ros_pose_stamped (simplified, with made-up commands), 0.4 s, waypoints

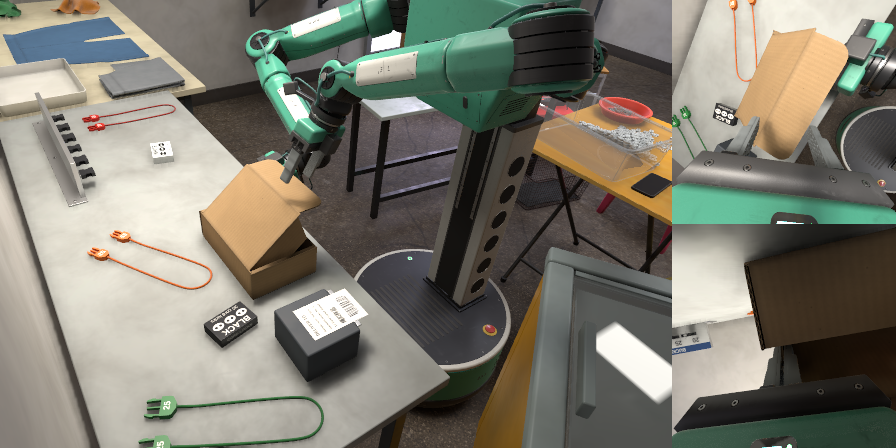R 635 -100 96, 97 4 -25, -4 100 1, 2. L 576 49 210, 36 -16 -92, -89 -34 -29, 68. Base. Camera 1004 778 744, -46 -64 -62, -83 55 5
right_pose: {position: {x: 0.6346, y: -0.0998, z: 0.0964}, orientation: {x: -0.011, y: 0.789, z: 0.016, w: 0.614}}
right_gripper: {position: 0.0021}
left_pose: {position: {x: 0.5757, y: 0.0486, z: 0.2101}, orientation: {x: -0.795, y: 0.571, z: -0.198, w: 0.043}}
left_gripper: {position: 0.0675}
base: {forward: 0.0000, left: 0.0000, turn_left: 0.000}

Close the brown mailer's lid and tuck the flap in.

right_pose: {position: {x: 0.6348, y: -0.1008, z: 0.0925}, orientation: {x: -0.011, y: 0.796, z: 0.017, w: 0.605}}
right_gripper: {position: 0.0000}
left_pose: {position: {x: 0.6006, y: 0.0205, z: 0.2129}, orientation: {x: -0.741, y: 0.664, z: -0.092, w: 0.047}}
base: {forward: -0.0001, left: 0.0000, turn_left: 0.000}
